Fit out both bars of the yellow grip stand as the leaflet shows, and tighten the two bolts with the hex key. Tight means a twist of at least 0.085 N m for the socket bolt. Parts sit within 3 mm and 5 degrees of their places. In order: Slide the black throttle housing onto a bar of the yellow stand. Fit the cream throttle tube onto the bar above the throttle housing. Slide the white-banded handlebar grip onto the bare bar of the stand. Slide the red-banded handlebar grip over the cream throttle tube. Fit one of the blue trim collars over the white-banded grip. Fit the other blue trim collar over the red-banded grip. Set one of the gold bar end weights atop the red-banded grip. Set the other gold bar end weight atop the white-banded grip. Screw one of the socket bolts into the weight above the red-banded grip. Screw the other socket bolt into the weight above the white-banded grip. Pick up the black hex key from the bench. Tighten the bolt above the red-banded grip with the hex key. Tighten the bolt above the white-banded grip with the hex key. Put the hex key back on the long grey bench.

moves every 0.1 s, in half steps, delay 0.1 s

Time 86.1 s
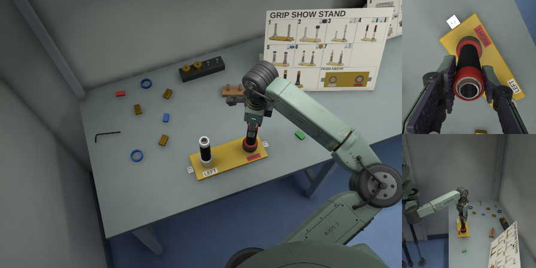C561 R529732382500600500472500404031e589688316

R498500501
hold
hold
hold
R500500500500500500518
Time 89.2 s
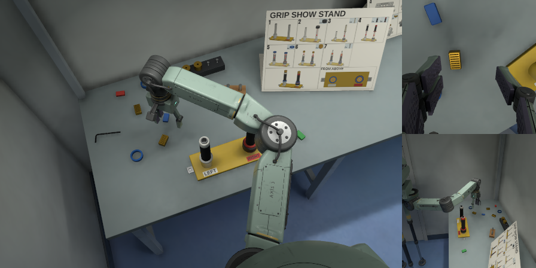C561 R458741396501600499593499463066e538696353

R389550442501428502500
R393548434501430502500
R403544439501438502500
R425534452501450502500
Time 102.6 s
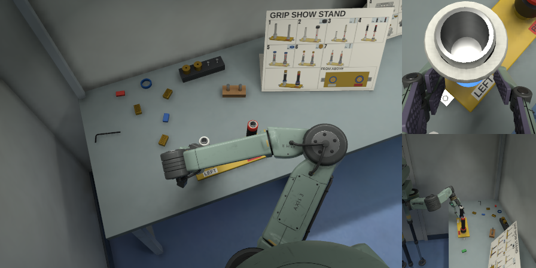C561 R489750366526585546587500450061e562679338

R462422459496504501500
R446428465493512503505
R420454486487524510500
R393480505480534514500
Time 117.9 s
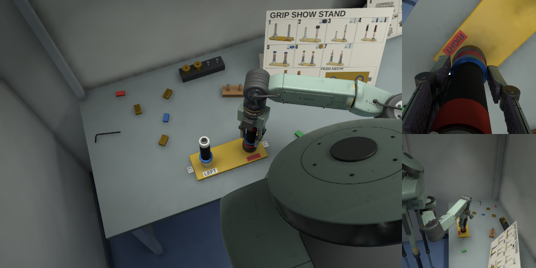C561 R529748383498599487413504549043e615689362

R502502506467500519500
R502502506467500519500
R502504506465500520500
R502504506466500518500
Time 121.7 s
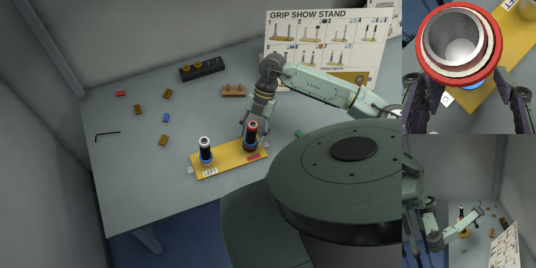C561 R530751385477585452412504547061e618705364

R515424550502502499500
R507432555504508499487
R482456569507520495500
R456484579510532494500
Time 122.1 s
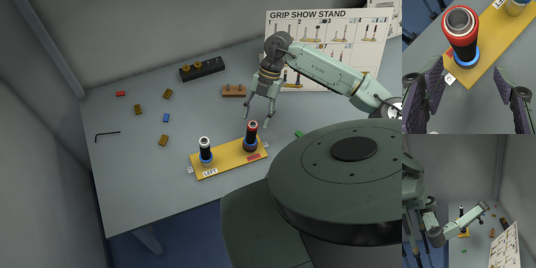C561 R533736395477585453413503549061e616698366

R432508589515542490500
R419520594516548487500
R415526595518550485500e439468552
R416526597517552483500
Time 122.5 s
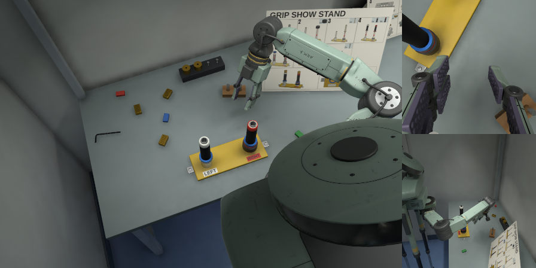C561 R521736413472591468430504571048e606690375

R414528600514554482500
R416526597514552482500e413484558
R417526595512552480500e406502560
R415526595512552480500e392500559
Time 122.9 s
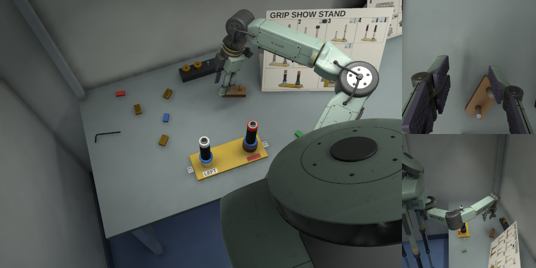C561 R504741433477596486460503592048e590685386

R416528597509552479500
R417528595506550478500
R420528591504550477500
R424524586505546479500
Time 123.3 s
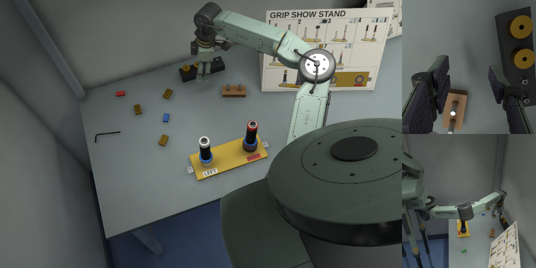C561 R487746452488599497495503600048e565685398

R443518563502534484500
R463512542503524490500
R483508522
R494506507504504499500
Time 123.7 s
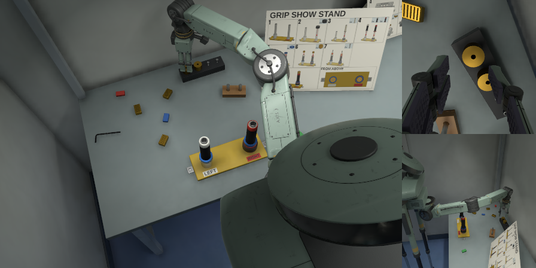C561 R475749466499600499520501598048e539689402

hold
hold
R499506503
R497514503
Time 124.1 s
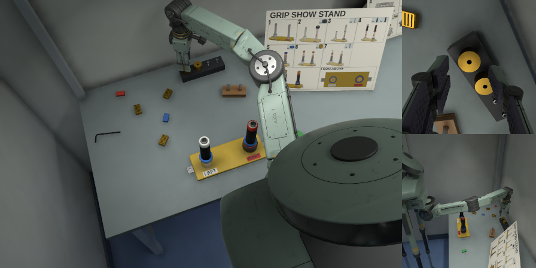C561 R474749467500600500522500598048e538690402

R494532502
R494546502
R496544501
R498530501
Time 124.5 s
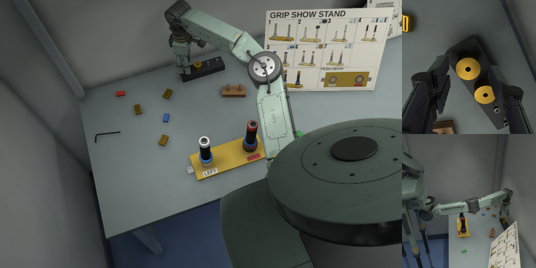C561 R473755467500600500522500598048e537692403

R499510498
hold
R500500500
hold
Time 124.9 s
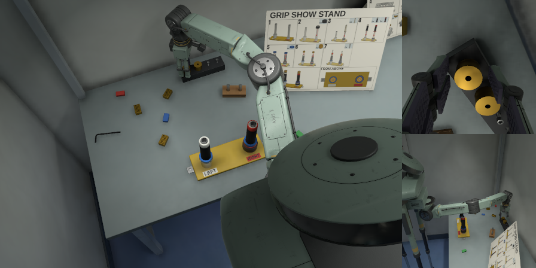C561 R473759467500600500522500598048e537694403

R500500500499500498460
R500500500499500498460
R500502500500500500460
R502502499500500500460
hold
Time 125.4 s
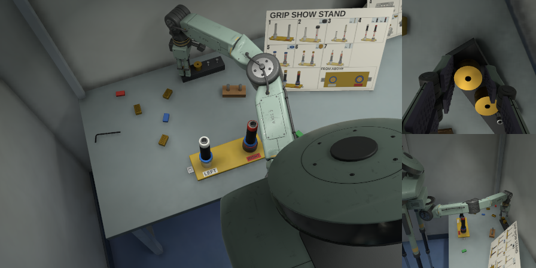C561 R473759467500600500522500598033e537694403

hold
hold
hold
hold
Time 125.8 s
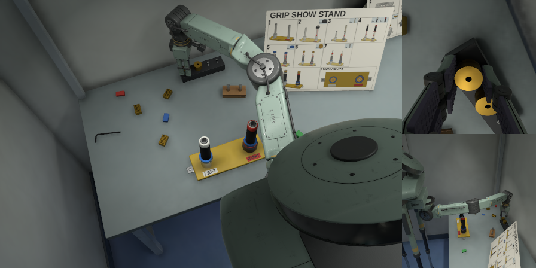C561 R473759467500600500522500598030e537694403

hold
R500490500
R500478500
R504454494501498502500
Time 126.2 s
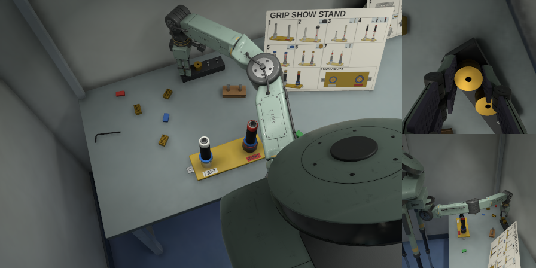C561 R473759467501600500522500598029e537694403

R512436480501492502500
R527426453501482502500
R542430426500472500500
R554440406498466501500e604452475
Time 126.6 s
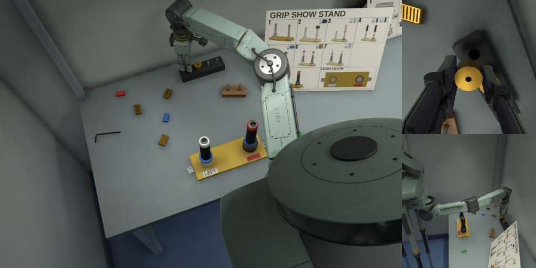C561 R475748463500600501516499599029e543687402

R560444395497460499500e609472472
R563446392497458499500e608496475
R562446394497458499500e597502473
R564446394497458499500
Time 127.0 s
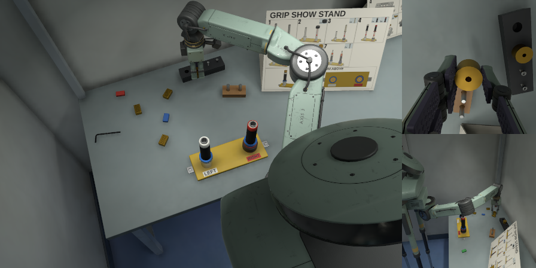C561 R487736442499600501490499599029e565680396

R562446394497460499500
R561446392497460499500
R563446392497458499500
R562448394497458499500e570498453
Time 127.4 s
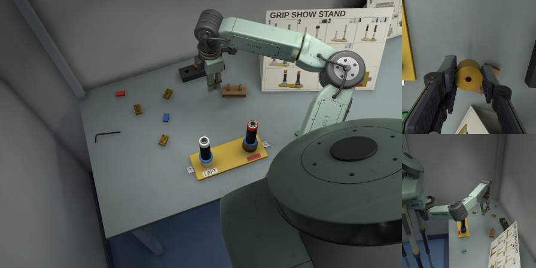C561 R500725420499600501461498592029e583676386

R563448392497458499500e565504453
R560448395497460499500e560508455
R557452403497462499500e552506456
R544462425497470499500e538494459
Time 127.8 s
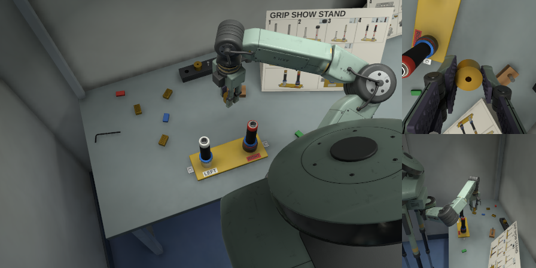C561 R512715399499600502437499577029e597676376

R529476452497482499500e523492472
R513488478497490499500e510496487
R503496492
hold
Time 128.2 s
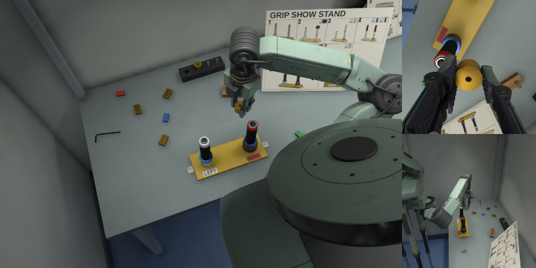C561 R518709387500600501425499567029e603675370

hold
R507504497
R516510492
R531520486498500501500
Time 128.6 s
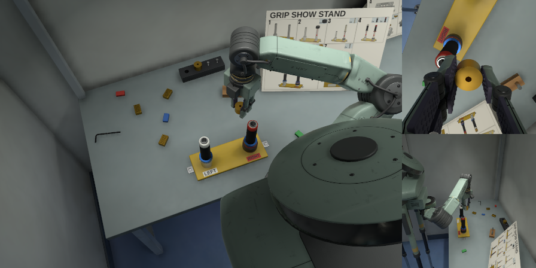C561 R519709387500600500425500566029e603675370

R541530480
R541534480
R532530483
R518522491
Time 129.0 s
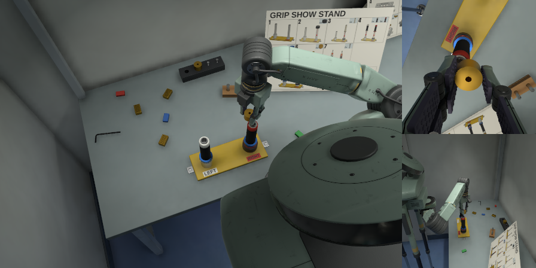C561 R526715383499600500425500566029e611681365

R507514497
hold
hold
hold
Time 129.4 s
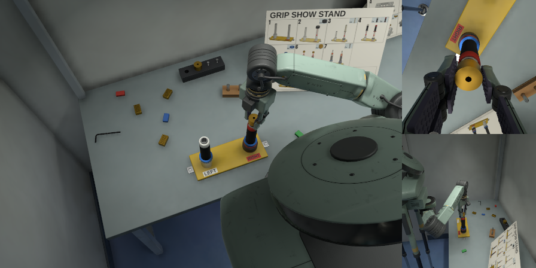C561 R529718382500600499425500566029e613684363

R500502500500494500500
R499508503500480500500
R499510503502470499500
R500508500502468499500
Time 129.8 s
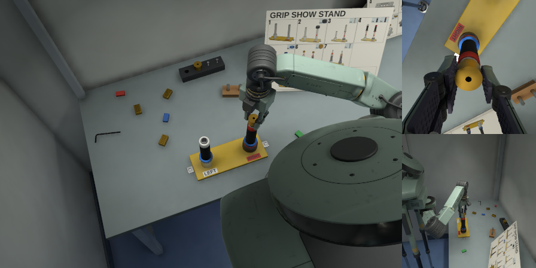C561 R528719382500600499420500559029e613685364

R499504498500466500500
R501504497500466500500
R501504497500466500500
R502504499500468500500
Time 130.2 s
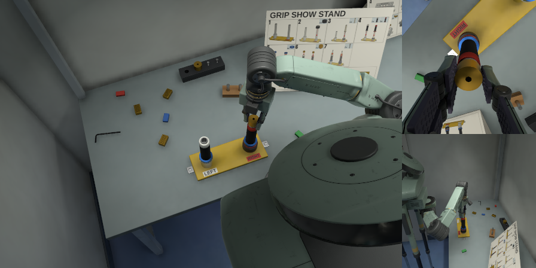C561 R529720382500600501408500539029e612690367

R503502501498466501500
R501500502500466500500
R501502502500468500500
R498504501500468500500
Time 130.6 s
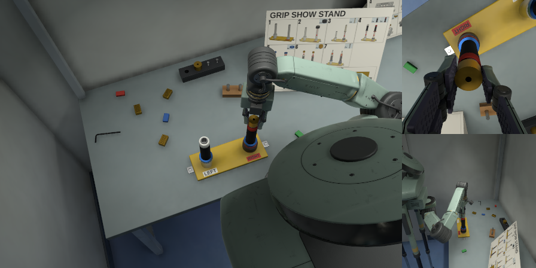C561 R529721382500600500401500515029e612694370

R498504501500466500500
R500504500502466499500
R500502500502474499500
hold
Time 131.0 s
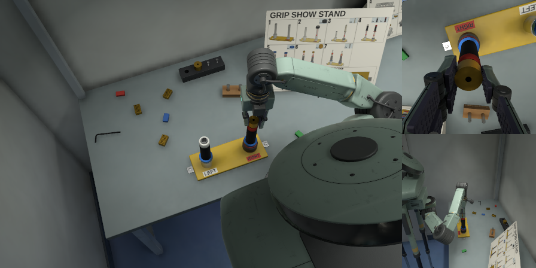C561 R529721382500600500400500492029e610699374

hold
hold
R501502502500500500518
hold
hold
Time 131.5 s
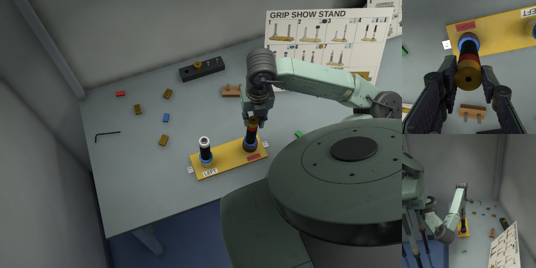C561 R529722382500600500401500489030e610700374

hold
hold
hold
hold
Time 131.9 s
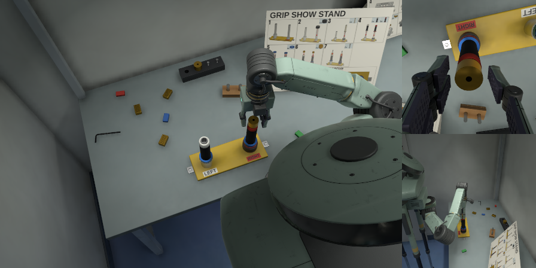C561 R529722382500600500401500489047e610700374

hold
R499484498e503476490
R498468501500502500500e506446476
R492450514500508500500e503412463
R483444534500518500500e490398463
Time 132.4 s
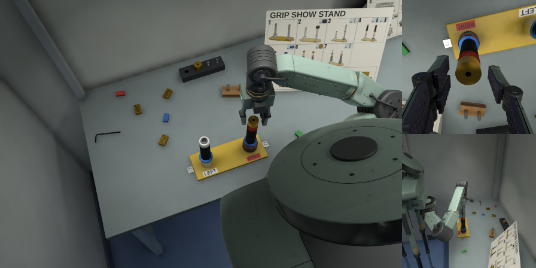C561 R528718382500600500401500490047e610695372

R466456567500534500500e467408487
R451478594500548500500
R443496612500556500500
R440500620501560502500
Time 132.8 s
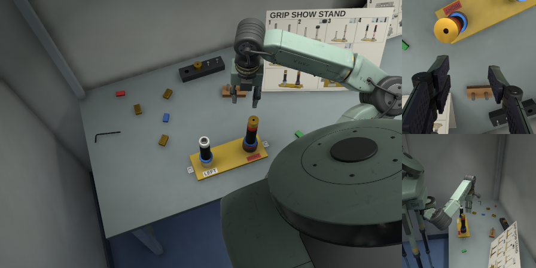C561 R521710397501600499401501516047e604677370

R438500621503562501500e423490562
R438502621503562501500e417506569
R438504621502562499500e412502560
R440506620502562499500
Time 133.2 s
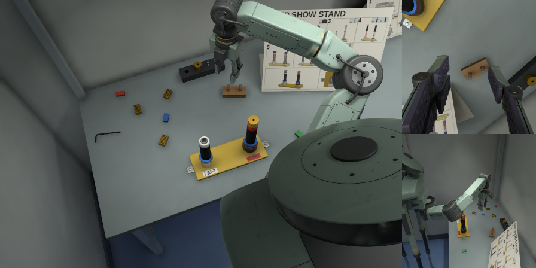C561 R509710423500600499418501557047e588672381

R441516613503562501500
R445536605503562501500
R452564596502564499500
R456590586502562499500
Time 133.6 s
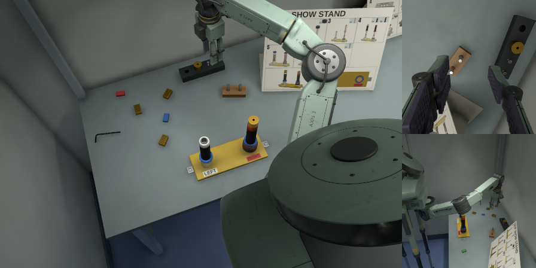C561 R497714445500600499450501586047e569672391

R460606578502562499500
R461610571503562501500
R461612571502562499500
R463604566502556499500
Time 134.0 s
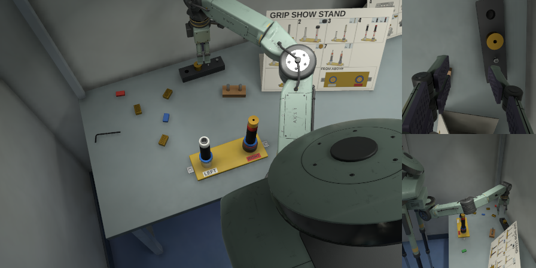C561 R490734461500600499491501600047e556681399

R470582550502544499500
R482556531502528499500
R491528514502514499500
R495512504
